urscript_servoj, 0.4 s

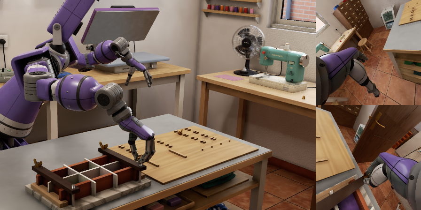R joints 139 83 -105 59 99 -57 -13, 502 -650 106, 0 0 -100, 98 -22 0, 7, tips 15 34 124, 21 56 126, 4 56 125, -12 50 122. L joints 58 70 -8 131 63 -89 41, 455 302 121, 0 0 -100, -100 0 0, 96, tips 15 12 123, 21 -106 124, 4 -106 125, -13 -107 122. Torso joints 360. Base. Camera 525 -1984 654, 2 96 -27, 100 0 4
servoj([2.4242, 1.4402, -1.8383, 1.0276, 1.7243, -0.9906, -0.2325]) # right
rq_move(235) # right
set_thumb([0.015, 0.034, 0.124]) # right
set_index([0.021, 0.056, 0.126]) # right
set_middle([0.004, 0.056, 0.125]) # right
set_ring([-0.012, 0.050, 0.122]) # right
servoj([1.0192, 1.2292, -0.1467, 2.2858, 1.1044, -1.5585, 0.7146]) # left
rq_move(0) # left
set_thumb([0.015, 0.012, 0.123]) # left
set_index([0.021, -0.106, 0.124]) # left
set_middle([0.004, -0.106, 0.125]) # left
set_ring([-0.013, -0.107, 0.122]) # left
set_torso([0.360])
set_base([0.000, 0.000, 0.0000])

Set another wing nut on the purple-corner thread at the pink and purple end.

servoj([2.4046, 1.4424, -1.8414, 1.0285, 1.7362, -0.9706, -0.2370]) # right
rq_move(255) # right
set_thumb([0.016, 0.045, 0.121]) # right
set_index([0.020, 0.048, 0.123]) # right
set_middle([0.005, 0.052, 0.123]) # right
servoj([1.0181, 1.2299, -0.1458, 2.2860, 1.1048, -1.5579, 0.7147]) # left
set_base([0.000, 0.000, -0.0001])
